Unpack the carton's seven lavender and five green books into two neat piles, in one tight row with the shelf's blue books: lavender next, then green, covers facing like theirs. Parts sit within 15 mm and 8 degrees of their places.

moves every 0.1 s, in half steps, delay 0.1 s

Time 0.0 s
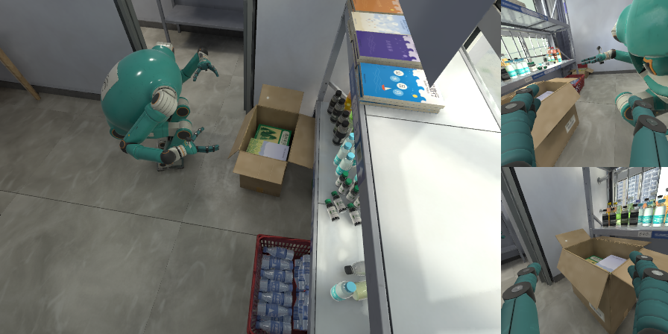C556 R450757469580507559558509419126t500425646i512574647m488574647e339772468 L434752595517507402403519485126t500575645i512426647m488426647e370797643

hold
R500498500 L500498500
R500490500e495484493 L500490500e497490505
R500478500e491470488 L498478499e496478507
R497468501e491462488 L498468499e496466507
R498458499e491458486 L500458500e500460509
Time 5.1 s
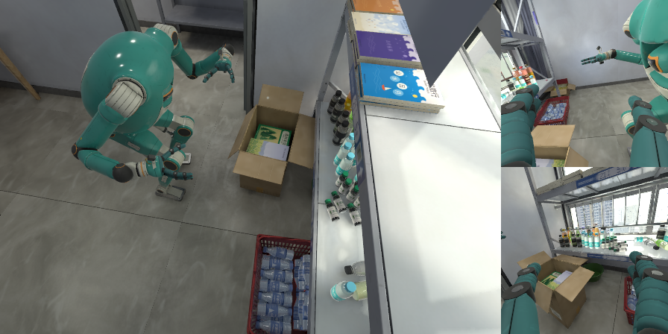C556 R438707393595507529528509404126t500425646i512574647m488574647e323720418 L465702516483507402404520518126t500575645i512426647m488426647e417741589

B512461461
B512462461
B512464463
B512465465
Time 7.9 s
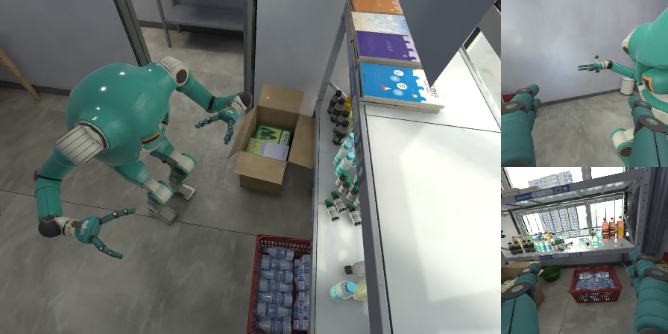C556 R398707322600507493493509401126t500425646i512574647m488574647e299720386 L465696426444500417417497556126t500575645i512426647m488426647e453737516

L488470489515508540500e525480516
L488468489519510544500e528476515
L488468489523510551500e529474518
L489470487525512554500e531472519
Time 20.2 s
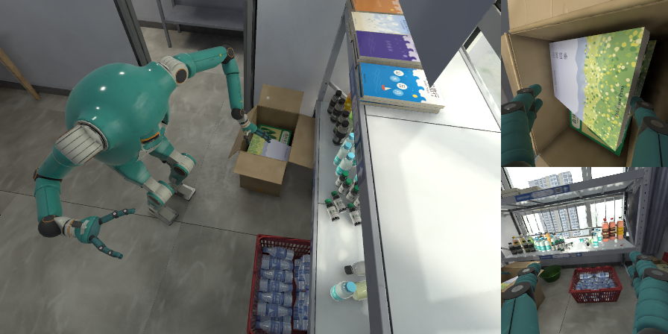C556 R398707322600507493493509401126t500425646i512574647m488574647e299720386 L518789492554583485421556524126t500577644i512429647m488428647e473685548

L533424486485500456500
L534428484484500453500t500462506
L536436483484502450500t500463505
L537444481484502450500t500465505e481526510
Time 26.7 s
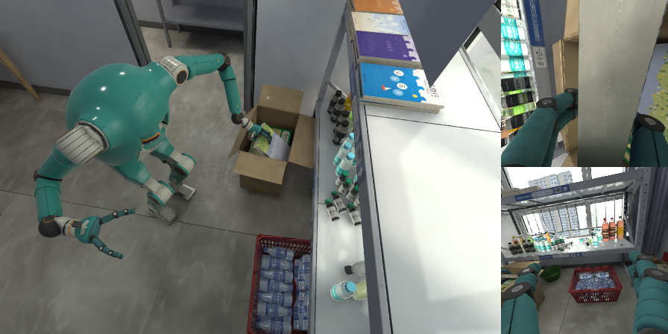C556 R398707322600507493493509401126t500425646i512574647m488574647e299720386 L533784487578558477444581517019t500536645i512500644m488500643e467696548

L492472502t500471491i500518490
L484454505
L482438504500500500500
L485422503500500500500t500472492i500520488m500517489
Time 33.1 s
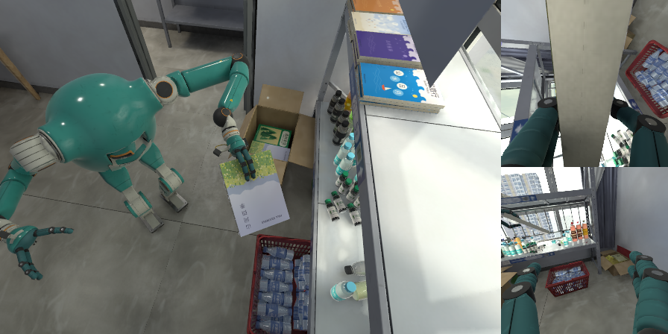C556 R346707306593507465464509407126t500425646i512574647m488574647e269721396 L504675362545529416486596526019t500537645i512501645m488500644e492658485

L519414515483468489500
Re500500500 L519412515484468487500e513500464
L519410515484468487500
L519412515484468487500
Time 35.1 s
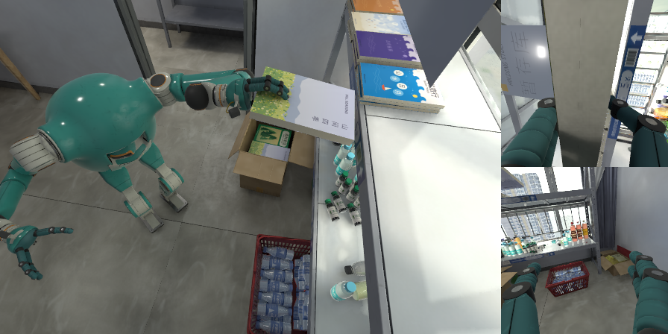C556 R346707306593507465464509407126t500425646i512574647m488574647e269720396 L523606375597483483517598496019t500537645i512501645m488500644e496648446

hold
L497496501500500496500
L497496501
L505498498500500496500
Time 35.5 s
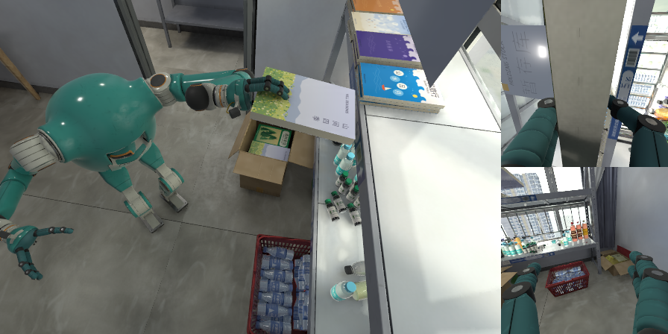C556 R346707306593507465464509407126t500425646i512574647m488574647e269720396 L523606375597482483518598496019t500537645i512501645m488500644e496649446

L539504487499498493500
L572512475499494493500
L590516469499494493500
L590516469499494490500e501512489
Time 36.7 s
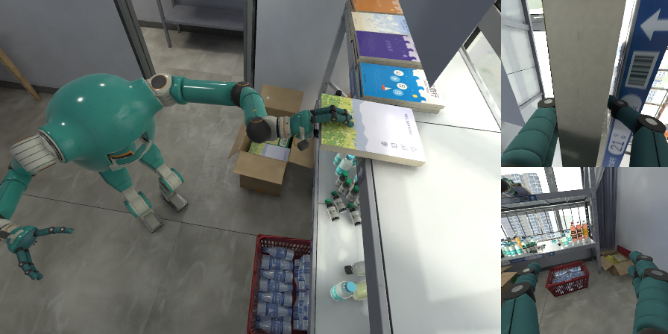C556 R346707306593507465464509407126t500425646i512574647m488574647e269721396 L567618362597477491523597498020t500537645i512501645m488500644e496657437

L515524497501502503500e501500503
L508522502500500504500
L504518500
hold
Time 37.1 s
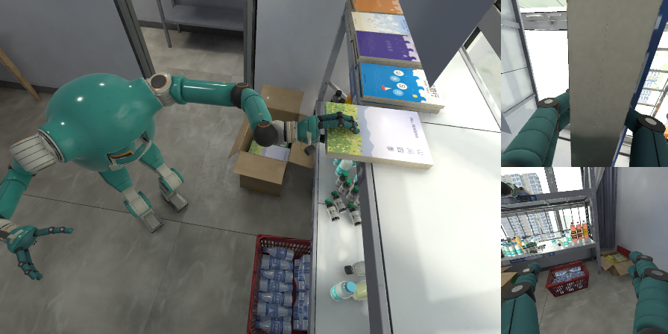C556 R346707306593507465464509407126t500425646i512574647m488574647e269720396 L571623362598480490519598497019t500537646i512502644m488501643e496658436

L504516500503500504500
Li500523484
hold
L503498499499500497500
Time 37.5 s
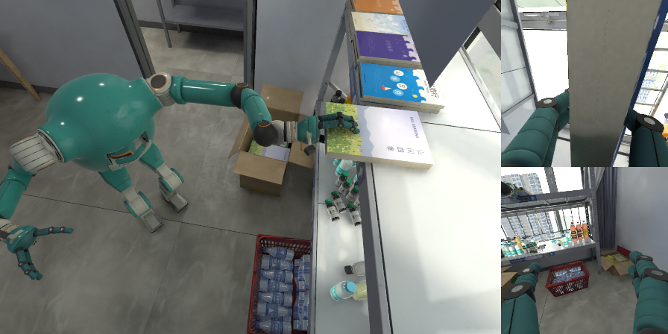C556 R345707306593507465464509407126t500425646i512574647m488574647e269720396 L571623362598481490519598497019t500536646i512500644m488500643e496658436

hold
hold
hold
L500496500499500497500
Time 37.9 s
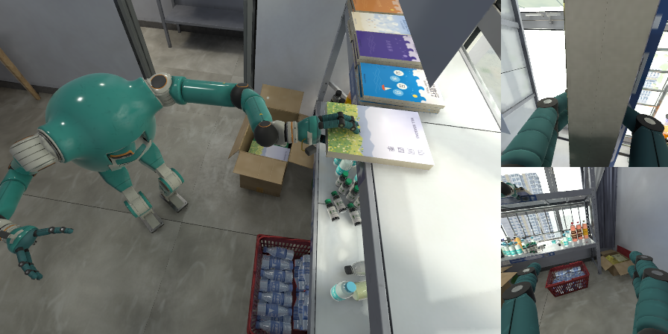C556 R346707306593507465464509407126t500425646i512574647m488574647e269720396 L571623361598480490520598497019t500537646i512501644m488500643e496658436

hold
hold
hold
L500496500499500497500
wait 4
L499504502501500503500t500483497i500513493m500510495
L499514502502500505500t500498500i500501500m500501500
L500518500504500505500t500502500i500499500m500499500
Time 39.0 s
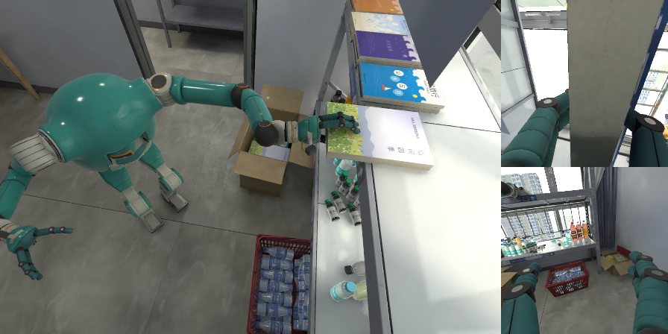C556 R346707306593507465464509407126t500425646i512574647m488574647e269720396 L571623362598481490519598497020t500537646i512501644m488500644e496658436

L502518501t500503500i500498499m500498499
Lt500505500i500499499m500498499
Lt500507500i500492499m500491499
Lt500514500i500478500m500476501
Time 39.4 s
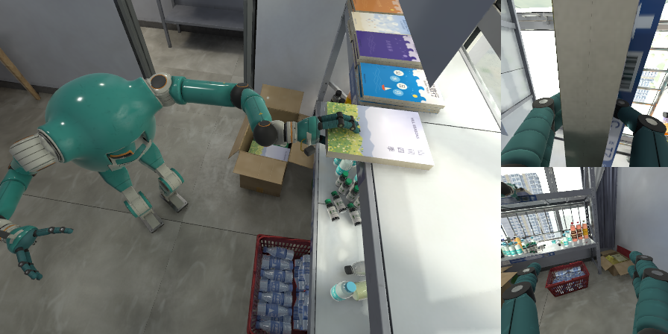C556 R346707306593507465464509407126t500425646i512574647m488574647e269720396 L571624362598482490517598498032t500541646i512493646m488492645e496658437

Lt500511500i500467499m500464500
Lt500505500i500470500m500473501
Lt500498500i500484501m500487501
Lt500495500i500496501m500498501
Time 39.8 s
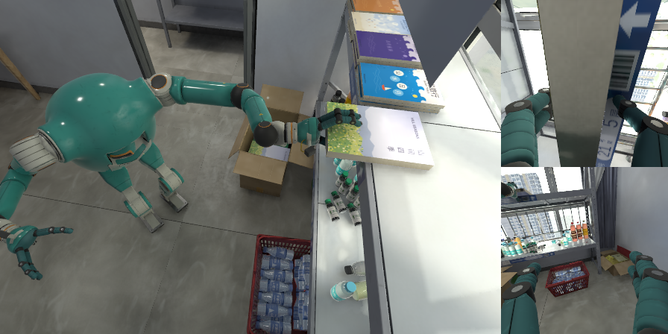C556 R346707306593507465464509407126t500425646i512574647m488574647e269720396 L571625362598483490517598498071t500551646i512463646m488462646e496658437

L498502499t500493500
L488506501499500502500t500493499
L478508504t500493500
L461508509501502507500t500495500
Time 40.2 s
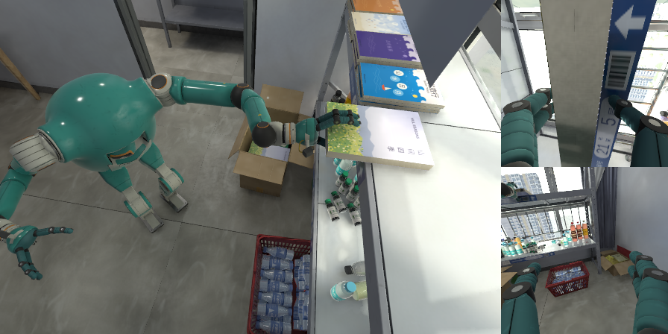C556 R346707306593507465464509407126t500425646i512574647m488574647e269720396 L569626362598483490516599498064t500543645i512462647m488462647e497659437

L443506513502504513500
L430500517502506517500
L425496517502508522500e502482526
L427490517502506522500e499472518
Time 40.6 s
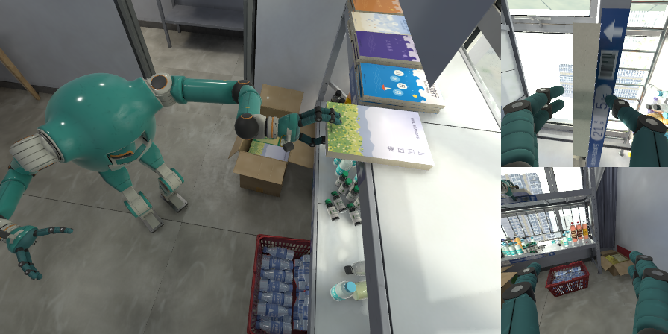C556 R346707306593507465464509407126t500425646i512574647m488574647e269720396 L556627365599493486506600499060t500540646i512462647m488462647e497659442

L431484515502504517500e498478504
L447486510485502515500e498492495
L476492503447498514500
L494498499416496516500
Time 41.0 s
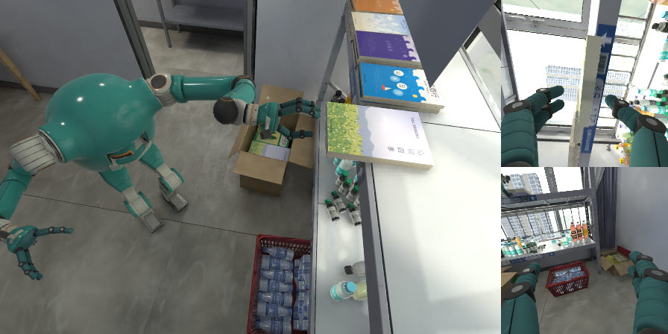C556 R346707306593507465464509407126t500425646i512574647m488574647e269721396 L543624368598504482494599490060t500540646i512462647m488462647e497655444

L501502498405496517500
L501500498400496517500e497538471
L500500500398494516500
L498500499404494514500e495538472
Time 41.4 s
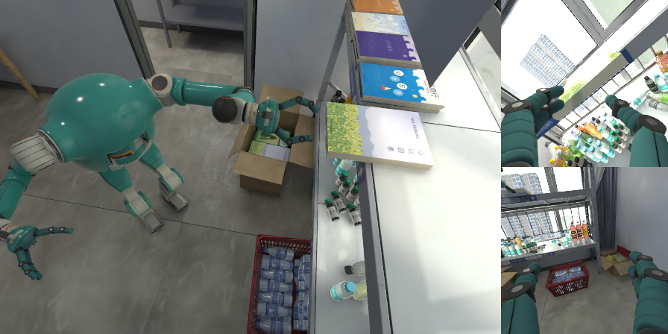C556 R346707306593507465464509407126t500425646i512574647m488574647e269720396 L543624367598506482483565426060t500540646i512462647m488462647e497662439

L499500497416496512500
L505498498441496509500
L515500497473498504500
L525500495
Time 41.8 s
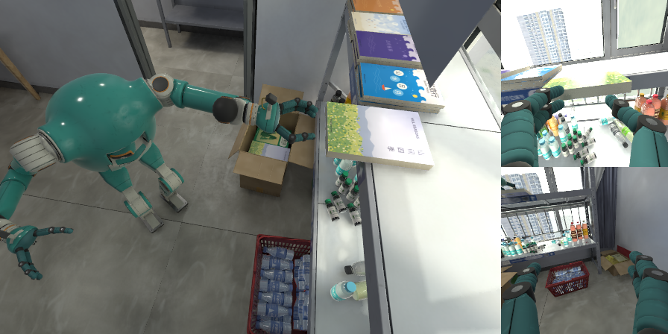C556 R346707306593507465464509407126t500425646i512574647m488574647e269721396 L544624367598505483482516403060t500540646i512462647m488462647e496670433

L537498495
L542498493500500500500
L548498492
L552500492e500490500
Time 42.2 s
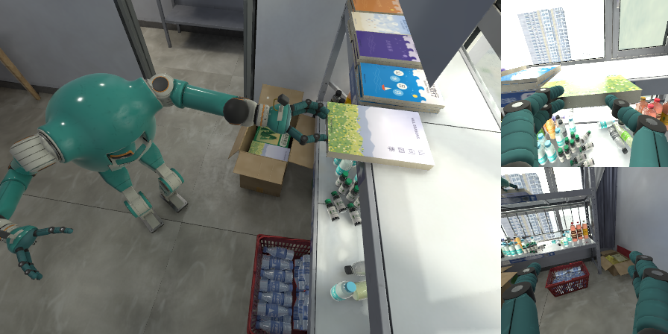C556 R346707306593507465464509407126t500425646i512574647m488574647e269721396 L552624366598505483482515403060t500539646i512462647m488462647e496670432

L555500491e500488500
L557500492e499488497
L555502491
L552500492
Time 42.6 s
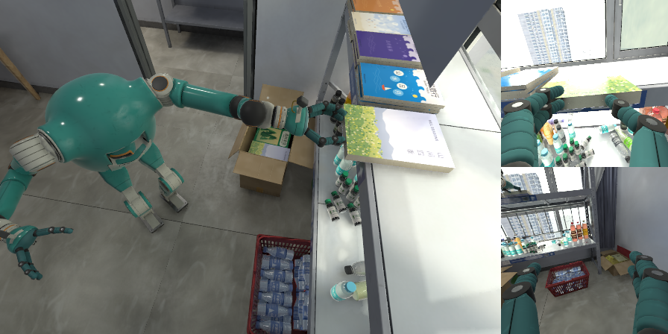C556 R346707306593507465464509407126t500425646i512574647m488574647e269720396 L564624364598505483482515403060t500539646i512462647m488462646e495668431

L550500491m500499500
L545500492
L540500494
L535500494
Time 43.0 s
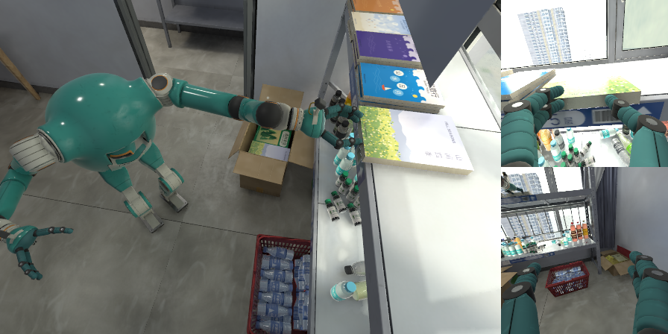C556 R346707306593507465464509407126t500425646i512574647m488574647e269720396 L574624362598505483482515403060t500539646i512462647m488462646e494665428

L532500495
L524500497t500499499
hold
L486500501
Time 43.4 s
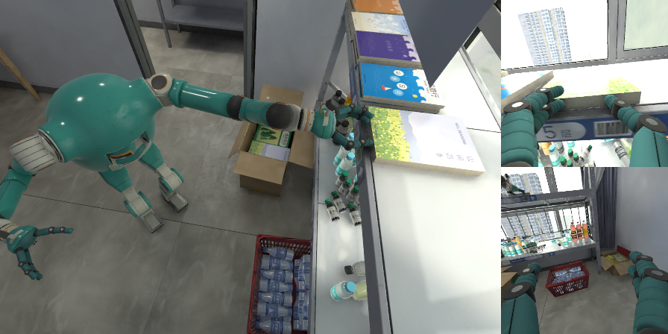C556 R346707306593507465464509407126t500425646i512574647m488574647e269720396 L580624361598505483482515403060t500539645i512462647m488462646e494663426

L446498507
L418500513500502500500t500501501e511524531
L414506513499504502500e510522533
L429516509504508502500e508522527
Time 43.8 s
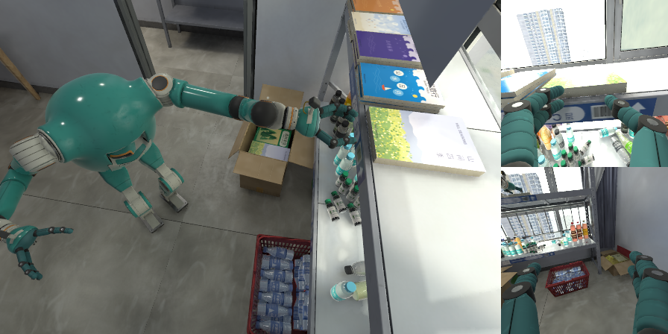C556 R346707306593507465464509407126t500425646i512574647m488574647e269720396 L567624363598505482481515403060t500539645i512462647m488462646e495666430

L450524505511510501500e507518529
L470522500512510502500
L488510501
hold
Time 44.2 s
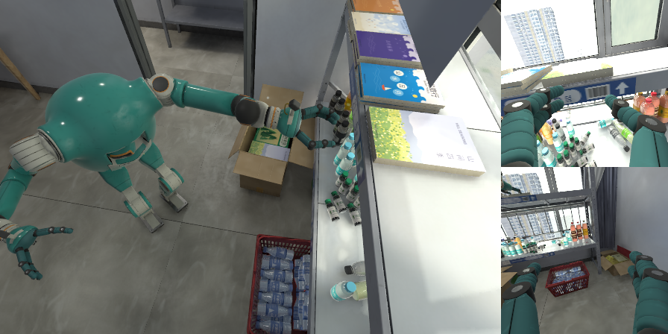C556 R346707306593507465464509407126t500425646i512574647m488574647e269720396 L557628364597507475474521406060t500539646i512462647m488462646e496670436

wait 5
L502500501
hold
hold
hold
L487512500507506499500
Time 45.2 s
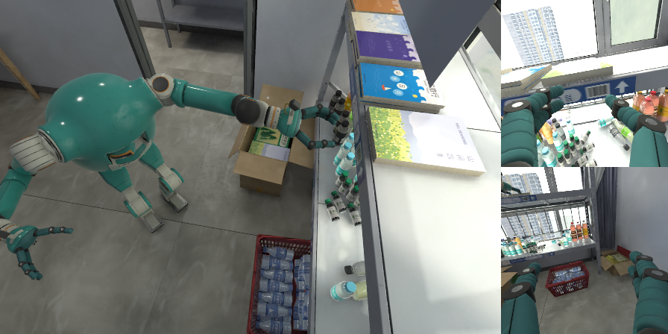C556 R346707306593507465464509407126t500425646i512574647m488574647e269720396 L558628364597508475474521406060t500539646i512462647m488462646e496670436

L474524497513512500500
L473530499516514500500
L476534498518516501500
L477536497518518501500
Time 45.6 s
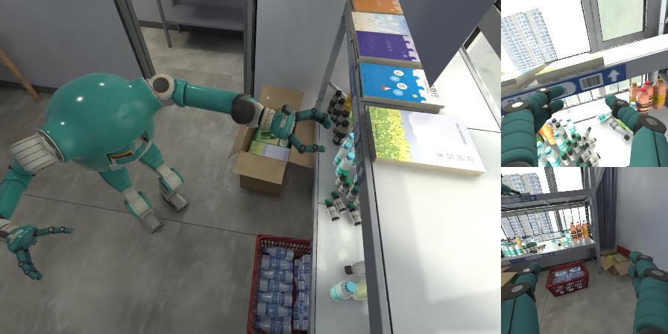C556 R346707306593507465464509407126t500425646i512574647m488574647e269720396 L553633364594510468466530411060t500539646i512462647m488462646e497673440

L477536497516518500500
L475536496516518500500
L474536497516518500500e502504538
L476536498516518500500
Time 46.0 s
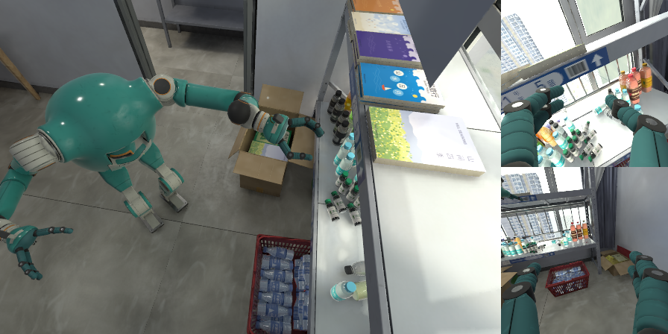C556 R346707306593507465464509407126t500425646i512574647m488574647e269720396 L547641362589514457455541421060t500539646i512462647m488462646e498676447

L477536497516518500500
L477536497517520498500
L477534497517520498500
L477536497515520497500
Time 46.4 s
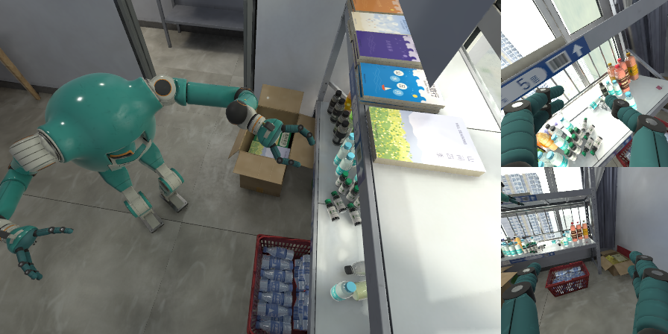C556 R346707306593507465464509407126t500425646i512574647m488574647e269720396 L541649362582519446445551434060t500539646i512462647m488462646e498677455

L475536496515518497500
L477536497516518495500
L477536497516520495500
L477536497516520495500e497492535
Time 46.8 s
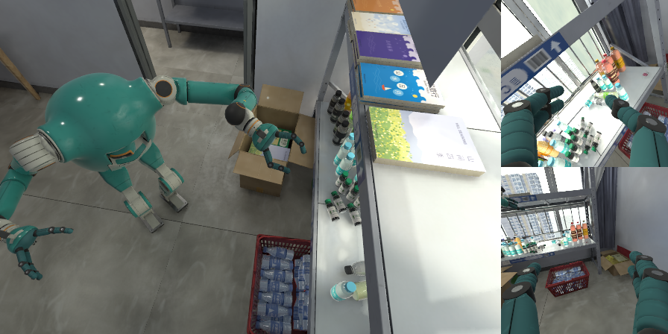C556 R346707306593507465464509407126t500425646i512574647m488574647e270720396 L535658361574524436438561451060t500539646i512462647m488462646e497678464

L477534497514520494500
L477536497514520494500
L475536496514522494500
L477536497514522494500
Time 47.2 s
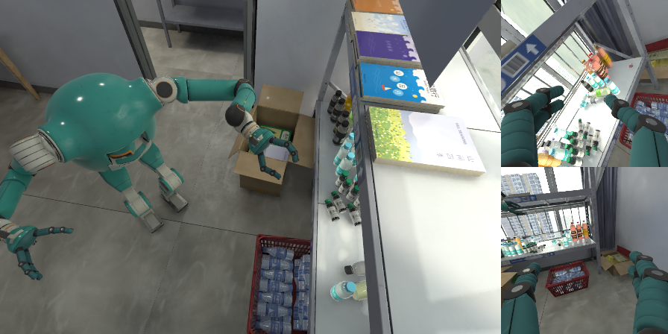C556 R346707306593507465464509407126t500425646i512574647m488574647e270720396 L529666360564528428435569468060t500539646i512462647m488462646e496677471

L477536497514520494500
L475536496514520494500
L477536497514522491500
L479534498514522491500
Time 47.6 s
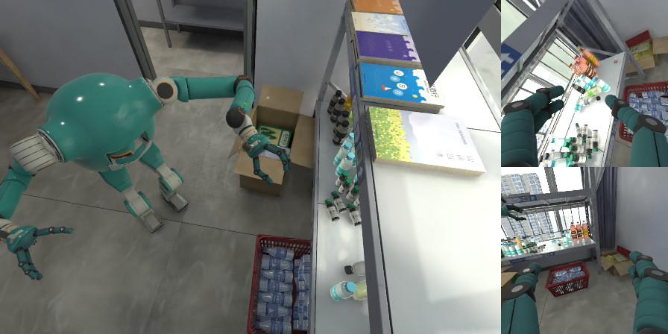C556 R346707306593507465464509407126t500425646i512574647m488574647e270720396 L524673359556532423435574483060t500539646i512462647m488462646e495676474

L477534497514520491500
L475536496512522491500
L475536496512522491500
L476534498512522491500
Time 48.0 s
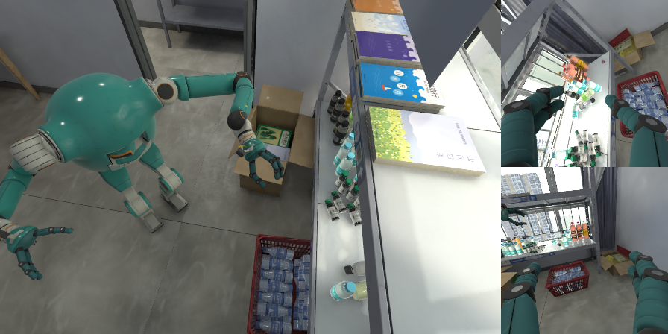C556 R346707306593507465464509407126t500425646i512574647m488574647e270720396 L519680358545535418440580501060t500539646i512462647m488462646e494675479

L477536497512522491500e498484512
L477536497512522491500
L477534497512522491500
L477536497510522490500
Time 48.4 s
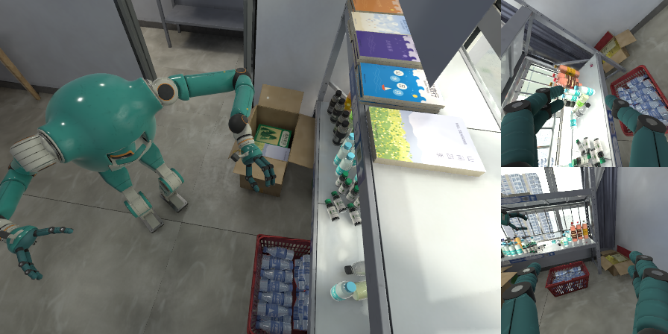C556 R346707306593507465464509407126t500425646i512574647m488574647e269721396 L512689357533540414449584520060t500539646i512462647m488462646e494672482

L477536497510522490500
L477536497510524490500
L477536497510524490500
L477536497510522490500
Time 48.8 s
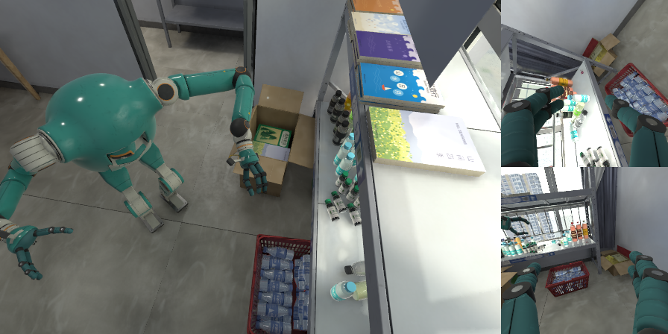C556 R346707306593507465464509407126t500425646i512574647m488574647e269721396 L508696356523543413459586532060t500539646i512462647m488462646e494671482

L475534496508522489500
L475534496508524489500
L475536496508524489500
L477536497507524488500
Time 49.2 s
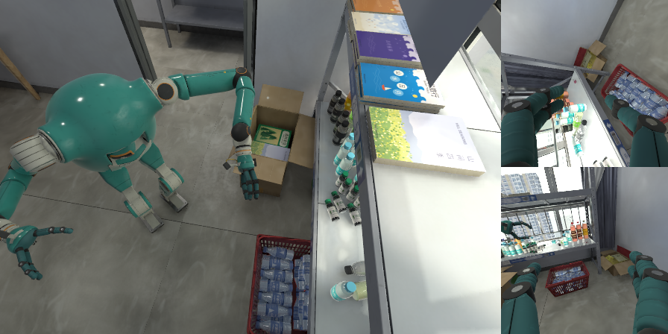C556 R346707306593507465464509407126t500425646i512574647m488574647e269721396 L502704355512548413474586543060t500539646i512462647m488462646e494671481

L475536496507524488500e503494490
L475536496507524488500e504496488
L475534496507526488500
L475536496507526488500
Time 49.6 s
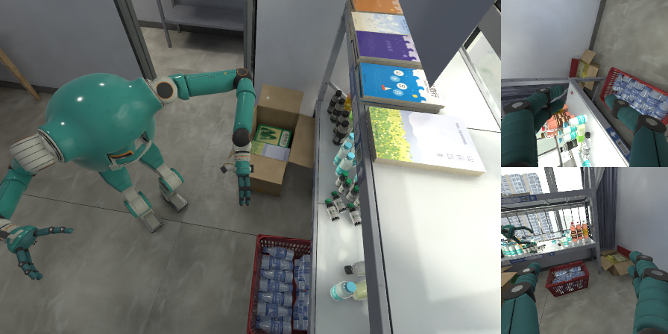C556 R346707306593507465464509407126t500425646i512574647m488574647e269720396 L496712354501551414491586551060t500539646i512462647m488462646e495671479

L477532497507522488500
L485520499504514493500
hold
L500500500
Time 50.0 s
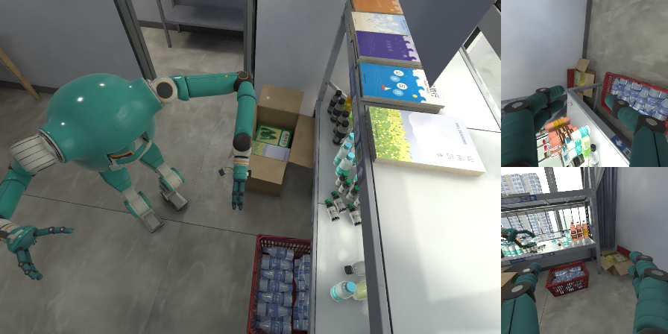C556 R346707306593507465464509407126t500425646i512574647m488574647e269721396 L492717353493554416504584554060t500539646i512462647m488462646e495673477

hold
B500501501
B501505510
B502512525
B502520541
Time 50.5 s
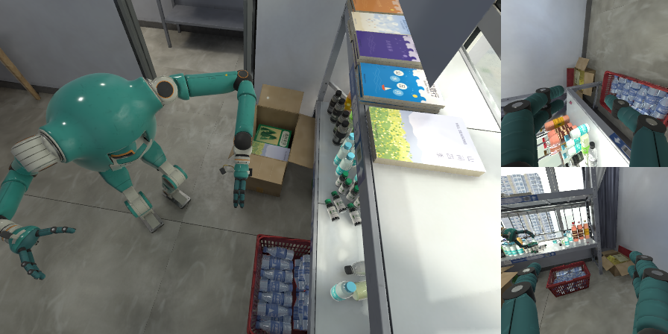C556 R349707306594507467466509406126t500425646i512574647m488574647e270721395 L495717357495554416503584554060t500539646i512462647m488462646e495673479

B502526554
B503529560
B503529560
B503526555
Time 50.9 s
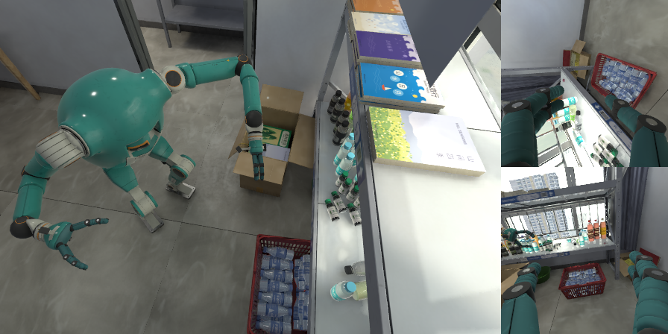C556 R379707315598507483482509402126t500425646i512574647m488574647e285721390 L514717389509554416494584553060t500539646i512462647m488462646e495673506

B502521545
B501514529
B501506512
hold
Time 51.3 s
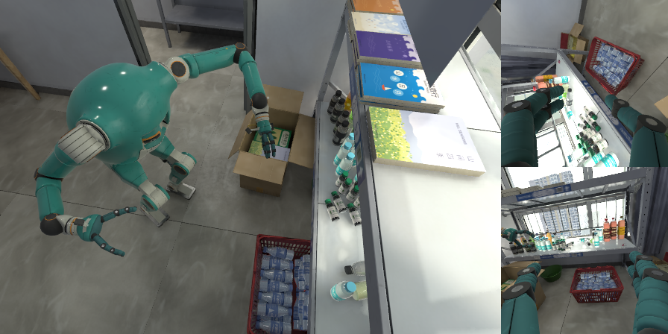C556 R399707324600507494494509401126t500425646i512574647m488574647e299721387 L525717414519554418488584552060t500539646i512462647m488462646e491673531

hold
hold
hold
hold
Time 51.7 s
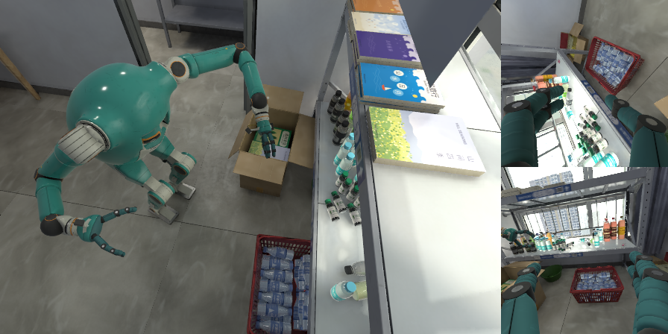C556 R399707324600507494494509401126t500425646i512574647m488574647e299721386 L525717413519554418488584552060t500539646i512462647m488462646e491673531

hold
L498522533508486502500t500508500i500491500m500492500
L496546566516474504500t500517500i500483500m500483500
L494554579518470505500t500522500i500476500m500476500
L495552577518468505500t500524500i500476500m500476500
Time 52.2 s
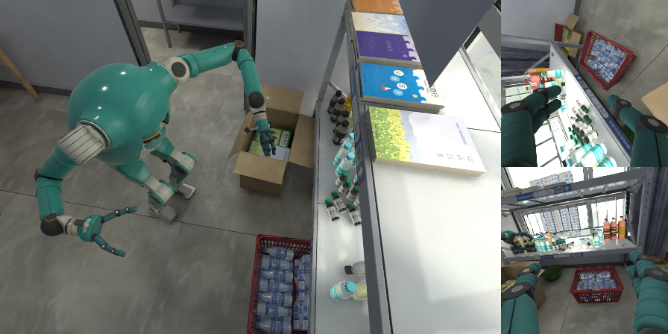C556 R399707324600507494494509401126t500425646i512574647m488574647e299721386 L524724422527560425479580557082t500550646i512451647m488451647e487671537

L496552575517468507500t500515500i500482499m500483499
L496552575516470509500t500509499
L495554577517470511500t500506499m500496500
L495554577517468511500t500504499
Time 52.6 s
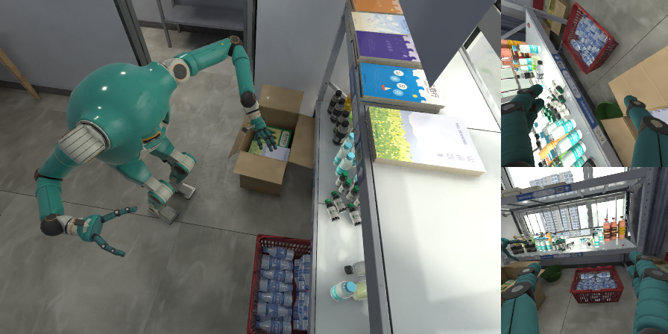C556 R399707324600507494494509401126t500425646i512574647m488574647e299721386 L523735438538570439463572559121t500569646i512430647m488431646e483669542

L496554575517468511500t500502500
L496552575514470512500
L496552575513470514500
L497554578513470514500
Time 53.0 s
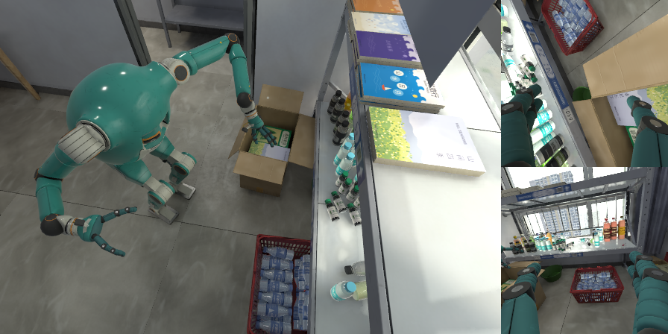C556 R399707324600507494494509401126t500425646i512574647m488574647e299721386 L522749457543581460441559555126t500573646i512429646m488429647e479668546

L495554577512470516500
L496554575512470516500
L498554576511470517500
L496556575509470516500
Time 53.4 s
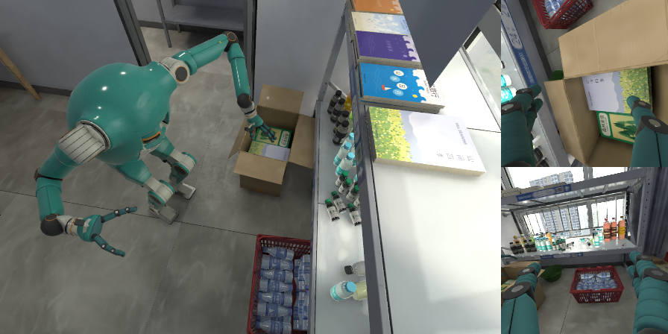C556 R399707324600507494494509401126t500425646i512574647m488574647e299721386 L521761474540589477423546544126t500573646i512429646m488429647e477668547

L497558569508472515500
L498564558508476515500
L501572541506484514500
L501582523503490511500
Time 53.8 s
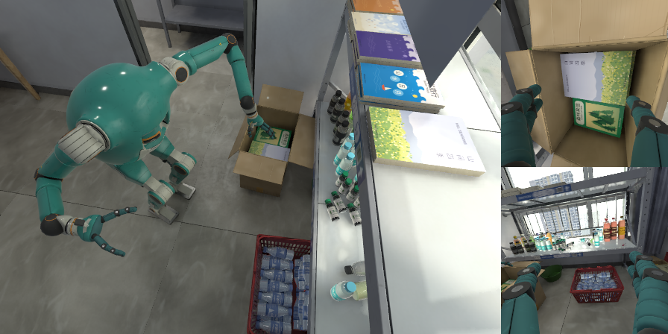C556 R399707324600507494494509401126t500425646i512574647m488574647e299721386 L521773488533594488412535531126t500573646i512429646m488429647e477671548

L501592510503496506500e507568483
L501594503502500505500e505574478
L504584497502500505500e502570476
L503574499e502558476
